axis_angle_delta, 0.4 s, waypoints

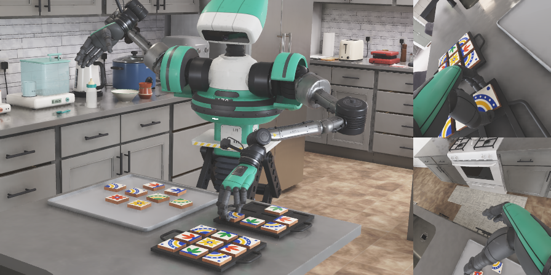R 415 -318 420, 77 23 -59, 4 -95 -31, 96, tips 15 -12 123, 21 106 124, 4 106 125, -13 107 122, -28 104 102. L 556 209 28, 1 1 -100, -98 22 -1, 46, tips 15 -15 124, 23 -77 126, 6 -76 125, -10 -43 56, -22 -42 51. Base. Camera 2230 836 632, -90 -38 -21, -39 92 3

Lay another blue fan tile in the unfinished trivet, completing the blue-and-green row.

right position: 0.0 0.0 0.0
left position: -0.1 0.0 0.3; gripper: 5.2; thumb: 0.0 0.4 0.0; index: 0.0 -0.2 0.0; middle: 0.0 -0.3 0.1; ring: 0.0 0.1 0.0; little: 0.1 0.1 0.1
base: 0.0 0.0 0.0
